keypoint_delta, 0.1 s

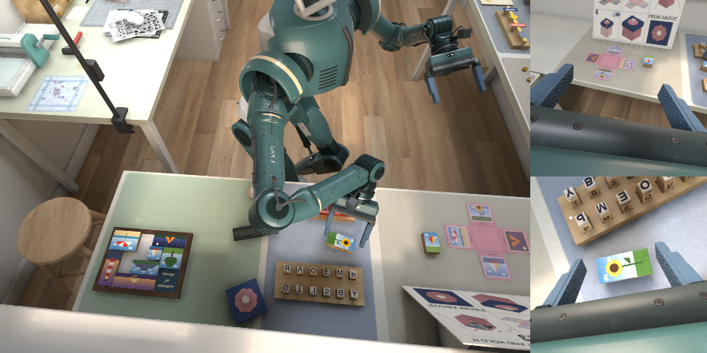R 204 846 297, -23 75 -61, -94 -1 34, 90. L 529 652 646, 18 34 -92, -97 22 -10, 110. Base. Camera 907, -2 86 51, 100 2 0

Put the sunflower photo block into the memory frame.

R500502500502500501501500500 L500500500 B500500500
